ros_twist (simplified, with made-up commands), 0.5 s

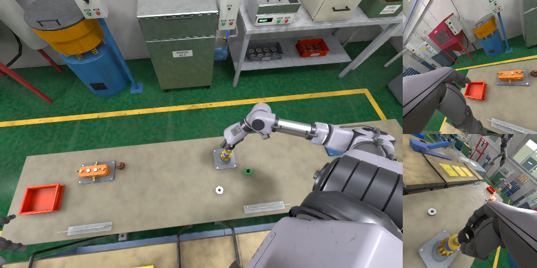R 293 -350 230, 0 0 -100, 36 93 0, 31, tips 15 24 124, 23 70 125, 5 70 125, -12 43 56, -28 41 51. L 593 425 360, 0 0 -100, -100 0 0, 96, tips 15 12 123, 26 -105 124, 5 -106 125, -16 -106 122, -40 -102 103. Base. Camera 201 -43 990, 29 -30 -91, -72 -69 0

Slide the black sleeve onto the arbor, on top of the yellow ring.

right_twist: {linear: {x: 0.001, y: 0.003, z: -0.013}, angular: {x: 0.00, y: 0.02, z: 0.02}}
right_gripper: {position: 0.017}
right_thumb: {thumb_x: 0.000, thumb_y: 0.000, thumb_z: 0.000}
right_index: {index_x: 0.000, index_y: 0.000, index_z: 0.000}
right_middle: {middle_x: 0.000, middle_y: 0.000, middle_z: 0.000}
right_ring: {ring_x: 0.000, ring_y: 0.000, ring_z: 0.000}
right_little: {little_x: 0.000, little_y: 0.000, little_z: 0.000}
left_twist: {linear: {x: 0.000, y: 0.000, z: 0.000}, angular: {x: 0.00, y: 0.00, z: 0.00}}
left_gripper: {position: 0.096}
left_thumb: {thumb_x: 0.000, thumb_y: 0.000, thumb_z: 0.000}
left_index: {index_x: 0.000, index_y: 0.000, index_z: 0.000}
left_middle: {middle_x: 0.000, middle_y: 0.000, middle_z: 0.000}
left_ring: {ring_x: 0.000, ring_y: 0.000, ring_z: 0.000}
left_little: {little_x: 0.000, little_y: 0.000, little_z: 0.000}
cmd_vel: {linear: {x: 0.000, y: 0.000}, angular: {z: 0.000}}
